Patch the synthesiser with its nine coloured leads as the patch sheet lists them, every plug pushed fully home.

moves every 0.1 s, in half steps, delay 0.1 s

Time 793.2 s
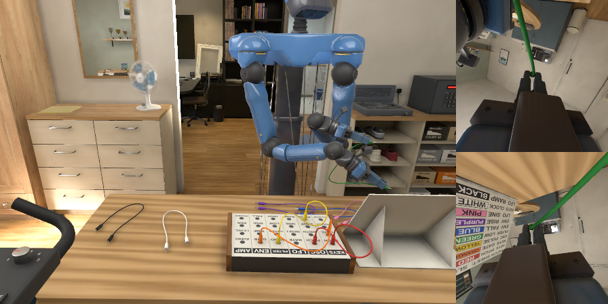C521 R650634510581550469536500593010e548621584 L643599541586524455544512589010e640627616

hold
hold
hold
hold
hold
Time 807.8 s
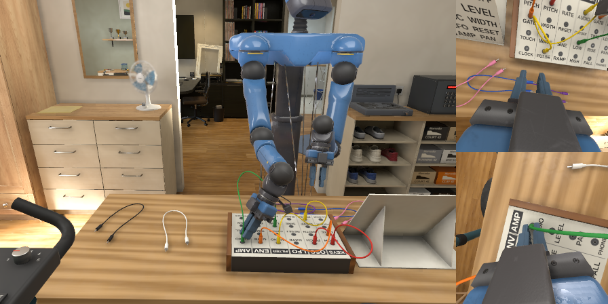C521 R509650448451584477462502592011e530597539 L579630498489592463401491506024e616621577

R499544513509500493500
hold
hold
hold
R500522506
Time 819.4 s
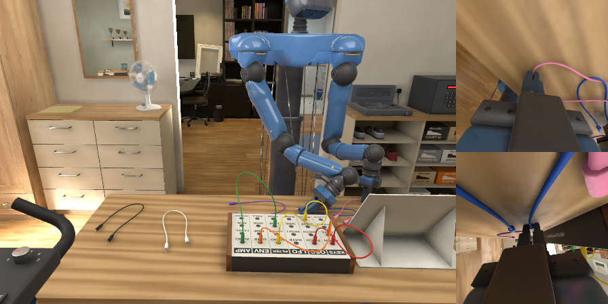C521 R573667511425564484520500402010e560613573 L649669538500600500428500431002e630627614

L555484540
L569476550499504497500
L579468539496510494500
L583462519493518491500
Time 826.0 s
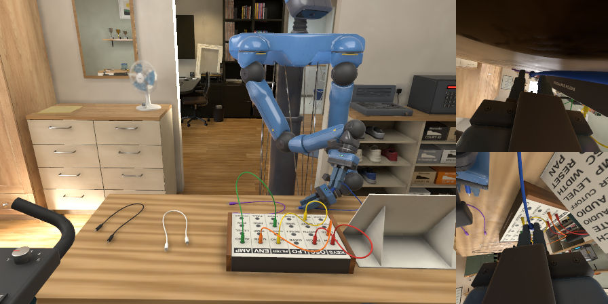C521 R593628491463583458563488423010e562609569 L575666523413550497503500400028e631628604

hold
L500502500500500500472
hold
hold
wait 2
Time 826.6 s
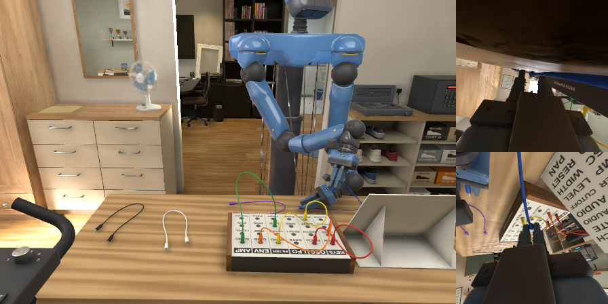C521 R593628491463583458563488423010e563609569 L575666523413549497503500400028e631628604

hold
hold
hold
R485502494497510492500 L500482500
R468504490492524482500 L500460496497502497500
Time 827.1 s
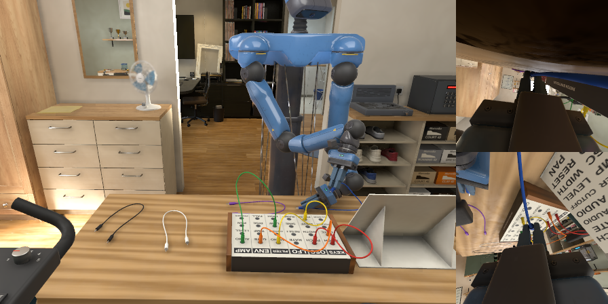C521 R593628491463583458563488423010e563609569 L575666523413549497503500400010e631628604

R444504485486540469500 L502444490482510491500
R425504484480552458500 L506442483463518486500
R416502485478560451500 L512458475447528477500
R413498488478564451500 L517476466438536472500
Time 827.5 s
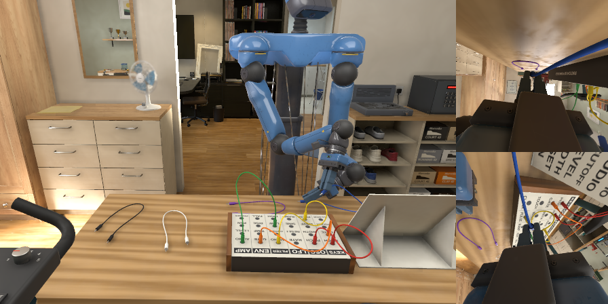C521 R582629488471586458534469411010e554613569 L576656521416555496496485401010e631628603

R412496490478566451500 L521486461435540469500
R412496490479566449500 L522490459436540467500
R413496488479566449500 L525486458438542466500
R412496490479566449500 L525484458439544464500
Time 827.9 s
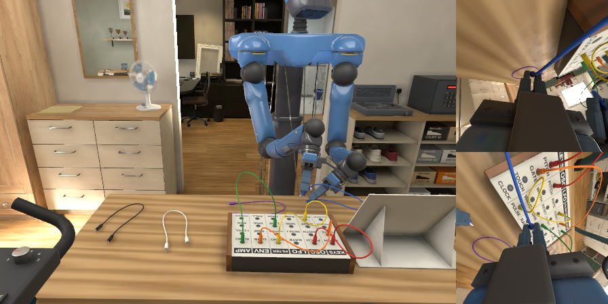C521 R562628486484588455473452416010e541619573 L580652512429569488461447425010e631627597

R412494490479566449500 L525480458443542463500
R413494488481564448500 L525480462449540466500
R414494491479564447500 L520482469461532472500
R415496493479564447500 L514488480477520481500
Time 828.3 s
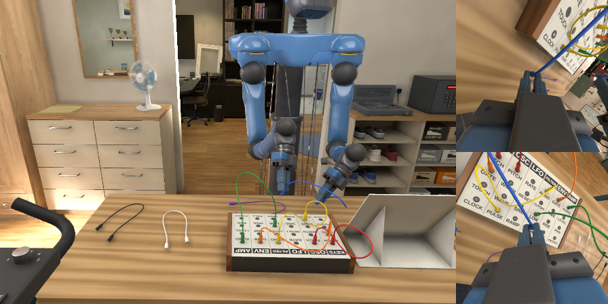C521 R543627483494585447421464451009e531622578 L586648503443579477427439469010e630626592

R419510495481560450500 L507494492488510491500
R429532496483552455500 L501498498
R457560501489530472500
R487580501497510490500
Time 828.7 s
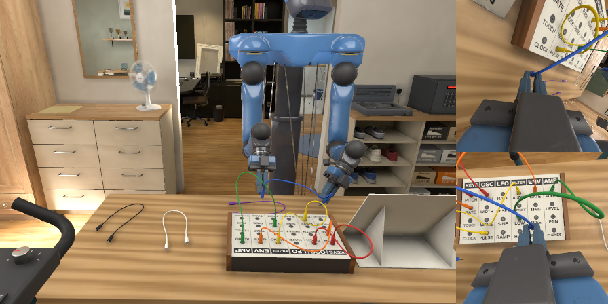C521 R525630482500578437400496495010e524625587 L588647500448581473420443484010e629626591

R501570503
R503544503
R501520503
hold
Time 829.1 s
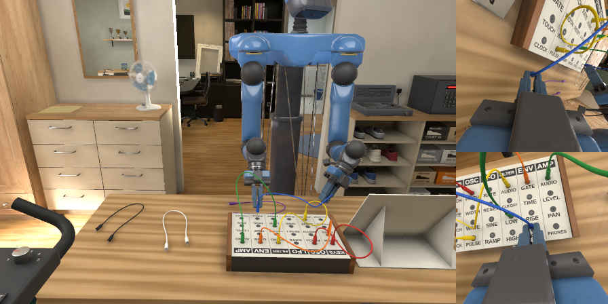C521 R523644482500577436400500500009e524627595 L588647500448581473420443483010e629626591

R499500502
hold
hold
hold
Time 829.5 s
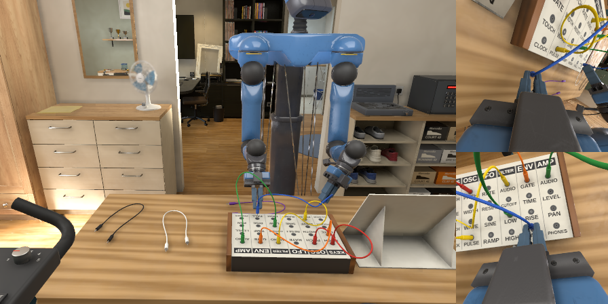C521 R523645482500577436400500500009e524627595 L588647500448581473420443483010e629626591

hold
hold
hold
R502506501498500499500
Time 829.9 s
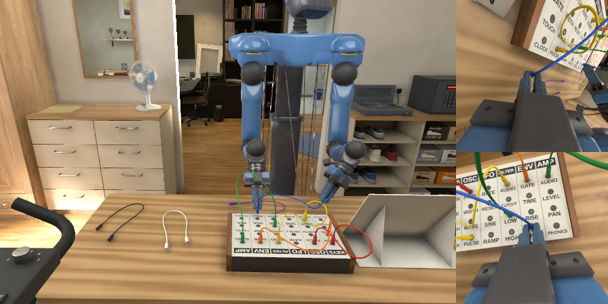C521 R523645482500577436400500500009e524627595 L588647500448581473420443483010e629626591

R502512501
R500514500
R500512500
R500510500
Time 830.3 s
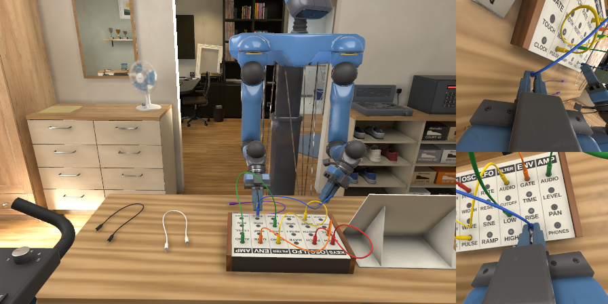C521 R523647482500576436400500500009e524627596 L588647500448581473420443483010e629626591

R500510500
hold
hold
hold
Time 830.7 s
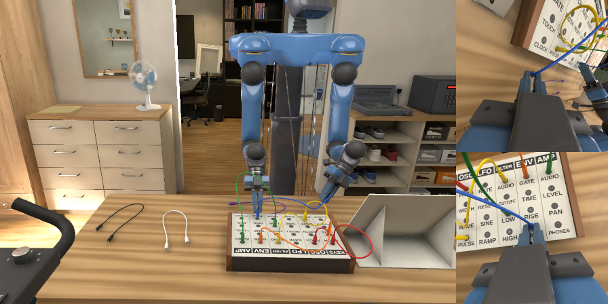C521 R523649482500576435400500500009e524627597 L588646500448581473420443483010e629626591

R500510500
R500516500
R501518503
R500524504
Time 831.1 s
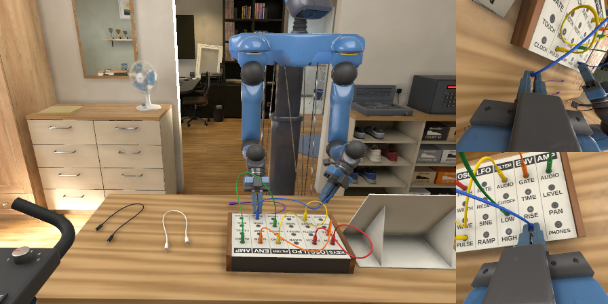C521 R523650482500576435400500500009e524627597 L588646501448581473420443483010e629626591

R500530504
R500530504
R500534506
R500536506
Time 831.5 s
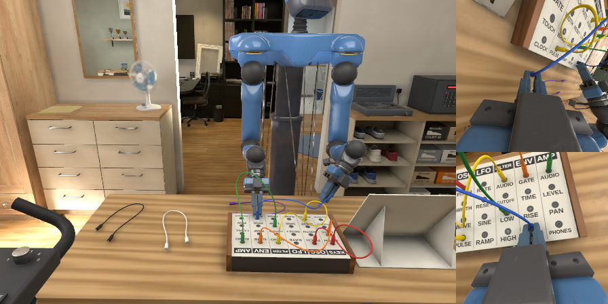C521 R523651482500574433400500500009e524627599 L588646501448581473420442483010e629626591

hold
hold
R502540507
R501542509
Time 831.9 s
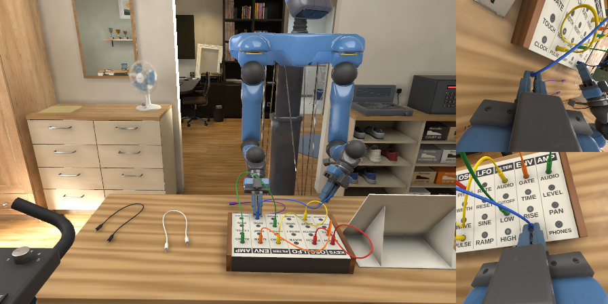C521 R523651482500573431400500500009e524627600 L588646501448581473420442483010e629626591

R501544509
R501546509
R501548509
hold
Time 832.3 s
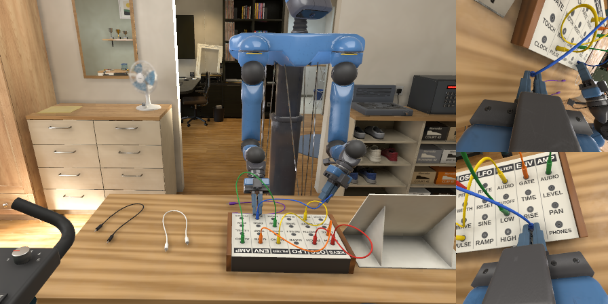C521 R523651482500572430400500500009e524627600 L588646501448581473420442483010e629626591

hold
hold
R500524504
R501506503515500499512
R502502501
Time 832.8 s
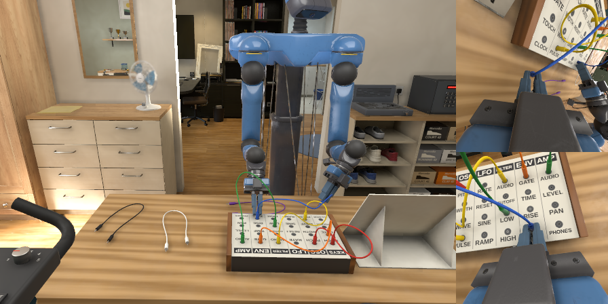C521 R523651482500573432400500500009e524627600 L588646501448581473420442483010e629626591

R502500501
hold
hold
R500500500
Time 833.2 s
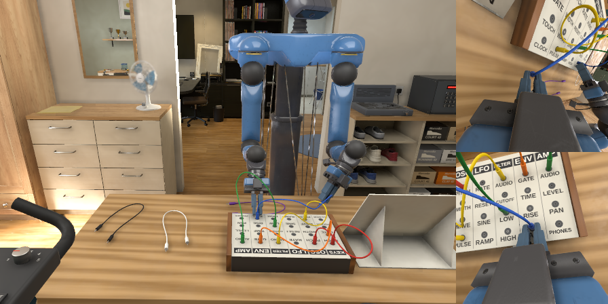C521 R523651482500576435400500500019e524627598 L588646500448581473420443483010e629626591

R499498502 L497498501
R499484508 L487488506495506496500
R499466519500500500507 L474474512490516492500
R501440537 L451454518484528485500
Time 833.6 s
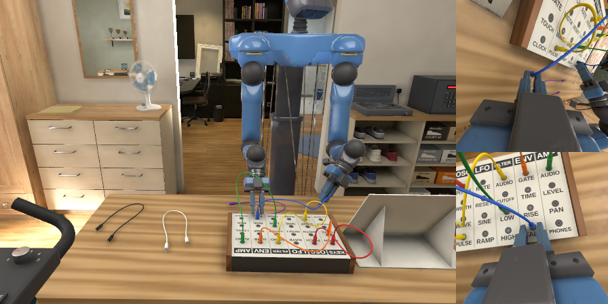C521 R523650483500576435400500500021e524627598 L587645501448581473419443486010e629626591

R497422552501500503500 L430440514477538481500
R484416565502496511500 L418442486472546477500
R467418569503492527500 L411450453469552475500
R439434560509486549500 L410458434471550476500
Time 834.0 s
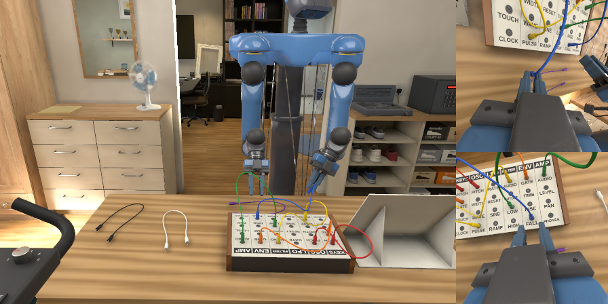C521 R522634494498576436400496499028e524628602 L573634502453584473412456517010e623624583

R414448551516482566500 L413464424474546477500
R408454551519484569500 L417470415476544480500
R415458553523488564500 L423478409477540483500
R436466544519492550500 L433488402479534483500
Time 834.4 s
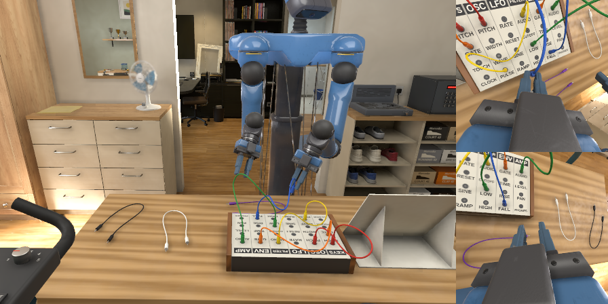C521 R506621506472576441412456485028e524628603 L553626485457586472420478556010e610614564

R458474531515494534500 L443502397482530487500
R478488517511498517500 L456530406485526488500
L470558422486522491500
L487576456491512495500
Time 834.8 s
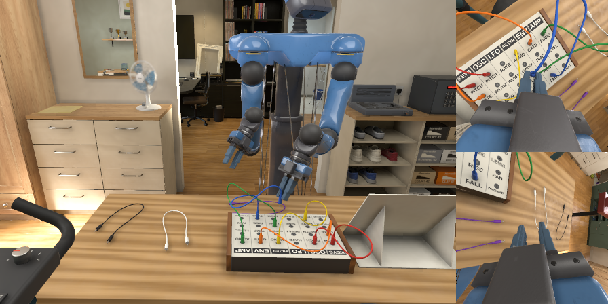C521 R496616514455573448427437475028e524628603 L540627464461587471435496576010e600598548

L501580485
L506564500
L505542504
L503520503
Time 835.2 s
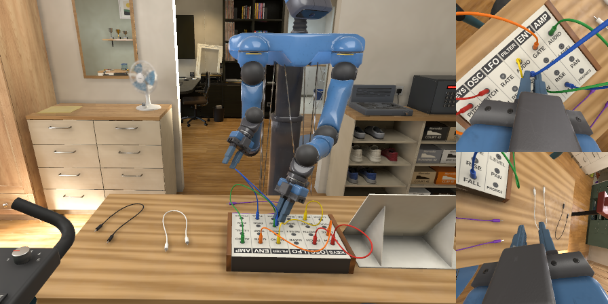C521 R496616514455573448427436475028e524628603 L538642458461587470439500579010e599596546

L502508501
hold
hold
hold
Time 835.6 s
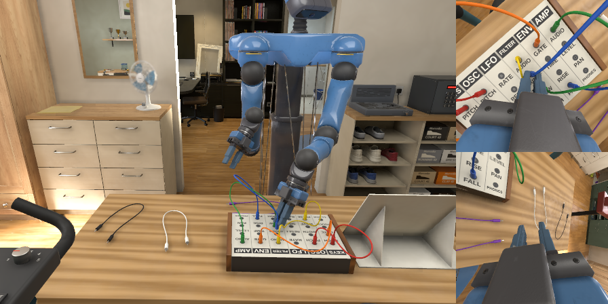C521 R496616514455573448427436475028e524628603 L538645459461587470439500579010e599596547

hold
hold
L502500501
hold
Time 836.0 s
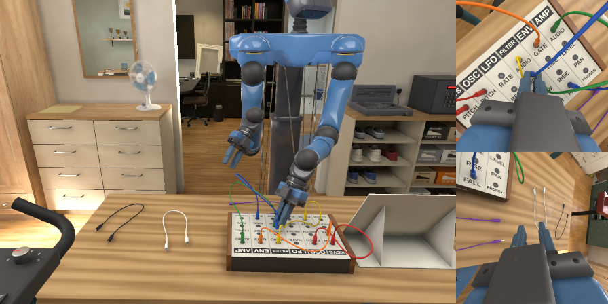C521 R496616514455573448427436475028e524628603 L539645459461587470439500579010e599596547

R500498500
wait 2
L499504502
L499508502
L499510502
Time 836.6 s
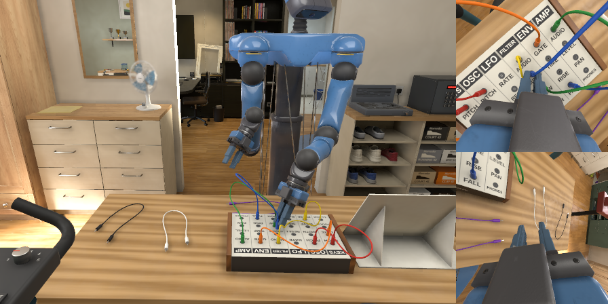C521 R496616514455573448427436475028e524628602 L539645459461587470439500579010e599596547

L499508502
L500508500
L500508500
L500508500
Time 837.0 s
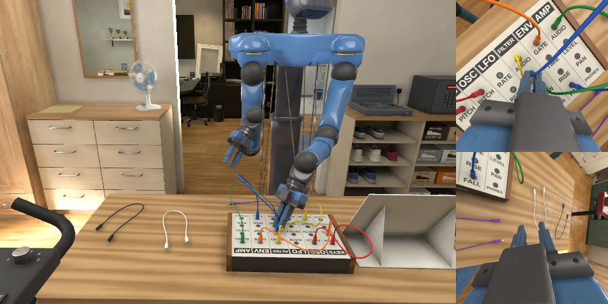C521 R496616514455573448427436475028e524628602 L539648459461587470439500579010e599597547

L500510500
L500508500500500500500
hold
hold
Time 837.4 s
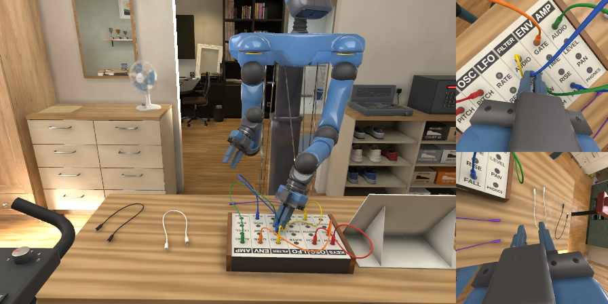C521 R496616514455573448427436475028e524628602 L539648459461587470439500579010e599597547

L499516502
L501524503
L503532503
L504540506
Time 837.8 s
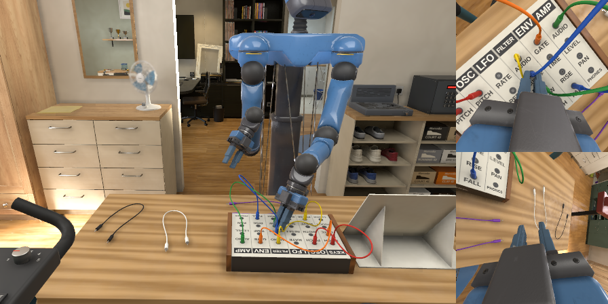C521 R496616514455573448427436475028e524628602 L539649459461587469439500579010e600597547

L503548508
L505554508
R498504495500500500500 L507556509
L506560511
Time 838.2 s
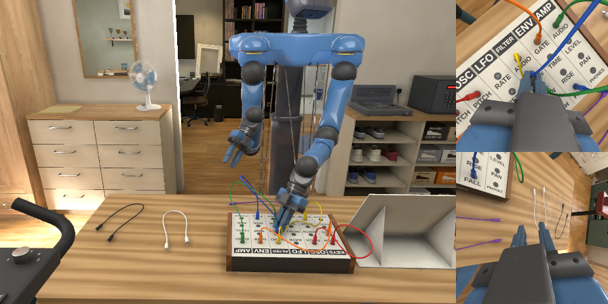C521 R496615514455572448427436475028e524627603 L539651459458585467439501579010e600598548

hold
hold
R499502491
L508554512
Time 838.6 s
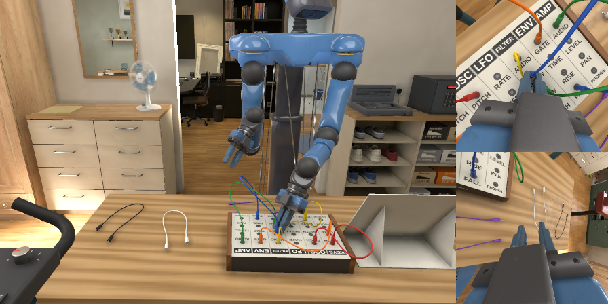C521 R496615515455572448427436475028e524628603 L538652459458584466439501579010e601599548

L506550511
L504528506
L501508503510500491511
L502502501
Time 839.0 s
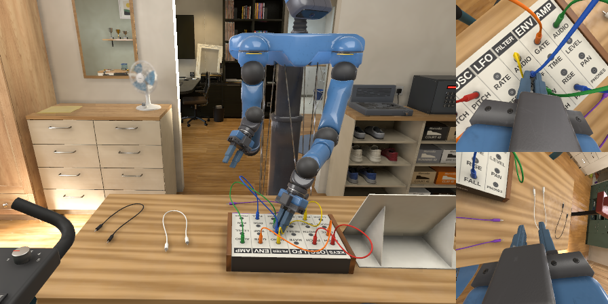C521 R496616514455572448427436475028e524628603 L538652459458585467439501579010e600598548

hold
hold
hold
L500500500
